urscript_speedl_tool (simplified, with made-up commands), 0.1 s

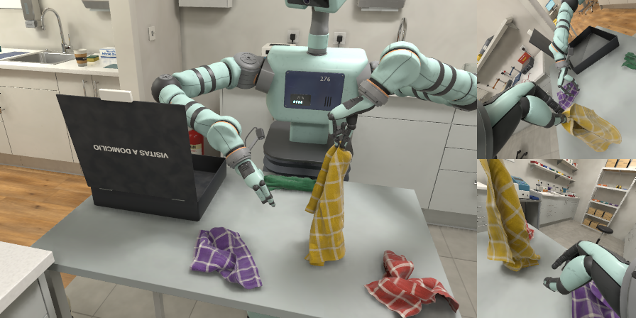R 84 477 772, 54 84 4, 10 -1 -99, 11, tips 12 23 104, 13 56 105, 5 37 62. L 229 317 753, 0 100 0, 100 0 6, 0, tips 11 -31 105, 15 -42 105, 5 -38 53. Base. Camera 598, 0 43 90, 100 -1 0

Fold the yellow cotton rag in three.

right: speedl(in_tool([0.038, 0.007, 0.046, -0.03, 0.51, 0.06]), a=5)
right: rq_move(216)
right: set_thumb([0.000, 0.000, 0.000])
right: set_index([0.000, 0.000, 0.000])
right: set_middle([0.000, 0.000, 0.000])
left: speedl(in_tool([0.000, 0.000, 0.000, 0.00, 0.00, 0.00]), a=5)
left: rq_move(255)
left: set_thumb([0.000, 0.000, 0.000])
left: set_index([0.000, 0.000, 0.000])
left: set_middle([0.000, 0.000, 0.000])
set_base([0.000, 0.000, 0.00])
